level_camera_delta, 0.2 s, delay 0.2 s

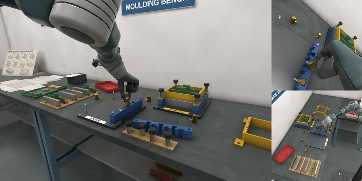R -47 257 701, 1 100 2, 58 -2 82, 5, tips 16 32 124, 17 59 126, 7 45 63, -10 43 56, -22 42 51. Base. Camera 347, -1 30 95, 100 3 0

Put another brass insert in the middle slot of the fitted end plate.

R501520500500500500495t501511497i501488496r500500500l500500500 B500500500
